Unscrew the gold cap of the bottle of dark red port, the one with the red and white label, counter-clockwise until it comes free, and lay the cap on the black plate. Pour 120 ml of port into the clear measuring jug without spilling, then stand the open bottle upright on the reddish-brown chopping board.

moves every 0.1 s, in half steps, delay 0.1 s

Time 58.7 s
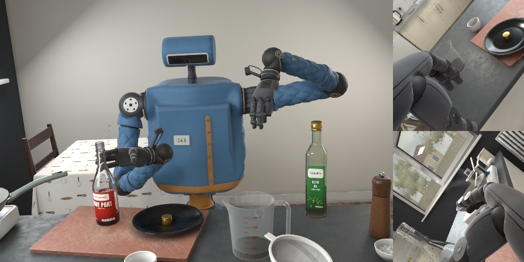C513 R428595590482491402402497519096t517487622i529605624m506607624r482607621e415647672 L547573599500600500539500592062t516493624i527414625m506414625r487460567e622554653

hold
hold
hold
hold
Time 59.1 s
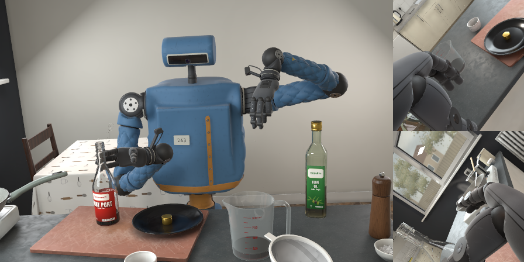C513 R428595590482491402402497519096t517487622i529605624m506607624r482607621e415647672 L547573599500600500539500592062t516493624i527414625m506414625r487460567e622554653

hold
hold
hold
hold
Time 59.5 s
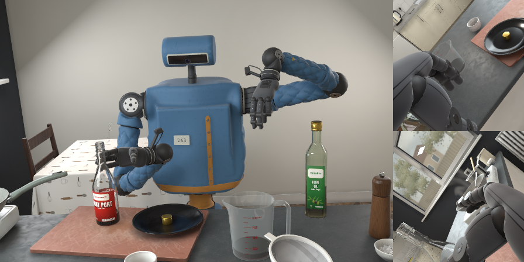C513 R428595590482491402402497519096t517487622i529605624m506607624r482607621e415647672 L547573599500600500539500592062t516493624i527414625m506414625r487460567e622554653

hold
hold
hold
hold
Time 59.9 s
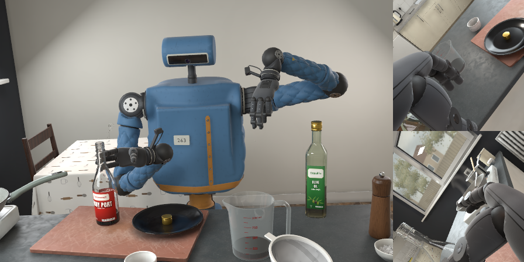C513 R428595590482491402402497519096t517487622i529605624m506607624r482607621e415647672 L547573599500600500539500592062t516493624i527414625m506414625r487460567e622554653

hold
hold
hold
hold
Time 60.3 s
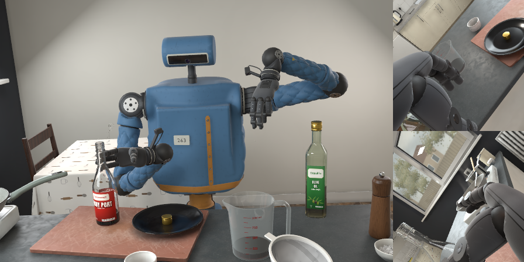C513 R428595590482491402402497519096t517487622i529605624m506607624r482607621e415647672 L547573599500600500539500592062t516493624i527414625m506414625r487460567e622554653

hold
hold
hold
hold
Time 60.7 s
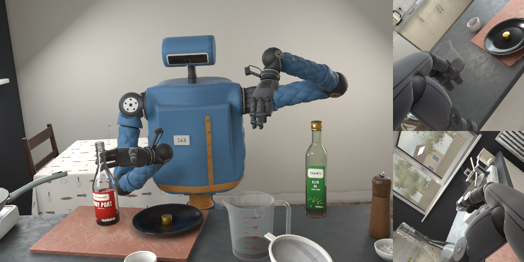C513 R428595590482491402402497519096t517487622i529605624m506607624r482607621e415647672 L547573599500600500539500592062t516493624i527414625m506414625r487460567e622554653

hold
hold
hold
hold
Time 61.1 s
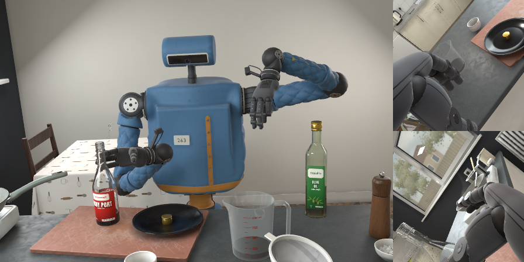C513 R428595590482491402402497519096t517487622i529605624m506607624r482607621e415647672 L547573599500600500539500592062t516493624i527414625m506414625r487460567e622554653

hold
hold
hold
hold
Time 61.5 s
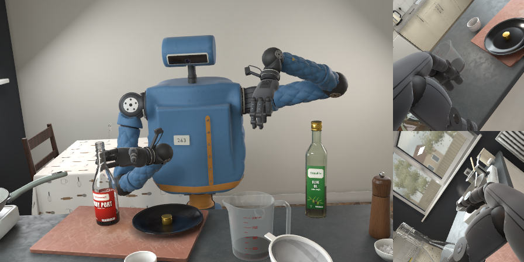C513 R428595590482491402402497519096t517487622i529605624m506607624r482607621e415647672 L547573599500600500539500592062t516493624i527414625m506414625r487460567e622554653

hold
hold
hold
hold
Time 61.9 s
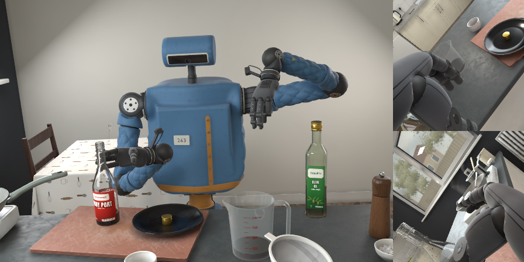C513 R428595590482491402402497519096t517487622i529605624m506607624r482607621e415647672 L547573599500600500539500592062t516493624i527414625m506414625r487460567e622554653

hold
hold
hold
hold
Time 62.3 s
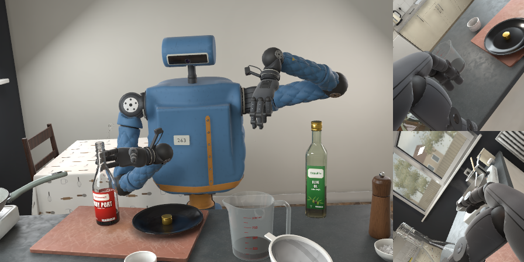C513 R428595590482491402402497519096t517487622i529605624m506607624r482607621e415647672 L547573599500600500539500592062t516493624i527414625m506414625r487460567e622554653

done
